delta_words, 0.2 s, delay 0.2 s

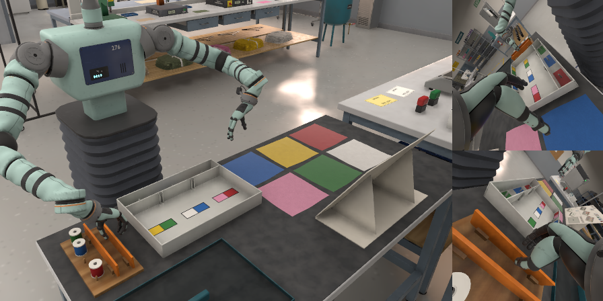R -343 786 872, 0 100 0, 76 0 64, 28, tips 12 19 105, 18 60 105, 3 60 105. L 42 666 1301, 0 100 0, 60 0 80, 81, tips 13 10 103, 18 -89 104, 3 -89 105. Base. Camera 856, 0 50 87, 100 0 0

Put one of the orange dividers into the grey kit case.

R down 24 tipaway 0 open 1t500500500i500500500m500500500 L right 0 B500500500
